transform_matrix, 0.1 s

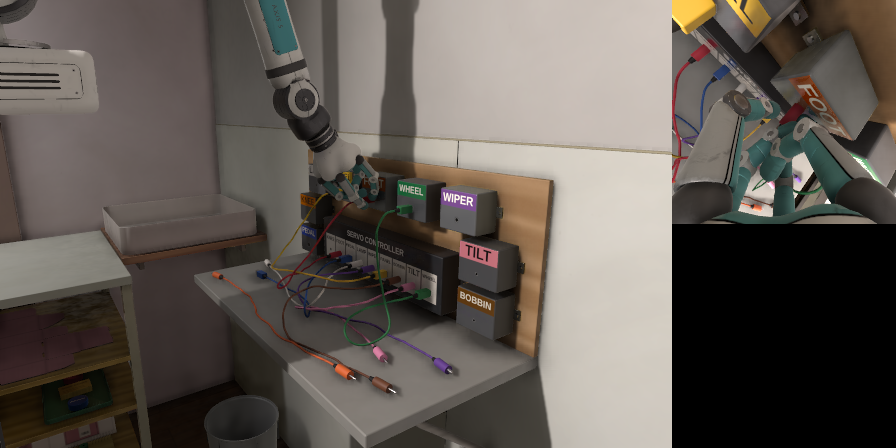R 657 -15 224, 58 -1 -81, -3 -100 0, 21, tips 0 -21 144, -20 6 98, 17 12 147, -8 12 149, 10 3 129. Base. Camera 85 -833 415, 51 83 -24, 85 -53 -2
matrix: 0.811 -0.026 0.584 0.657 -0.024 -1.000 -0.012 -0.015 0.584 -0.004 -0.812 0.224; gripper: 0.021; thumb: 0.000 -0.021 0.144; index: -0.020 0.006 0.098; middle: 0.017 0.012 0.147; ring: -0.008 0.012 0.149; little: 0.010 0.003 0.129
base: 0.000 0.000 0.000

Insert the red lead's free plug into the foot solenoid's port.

matrix: 0.809 -0.021 0.588 0.659 -0.019 -1.000 -0.010 -0.013 0.588 -0.003 -0.809 0.225; gripper: 0.004; thumb: 0.000 -0.020 0.145; index: -0.020 0.006 0.099; middle: 0.006 0.001 0.139; ring: 0.001 0.005 0.143; little: 0.009 0.003 0.129
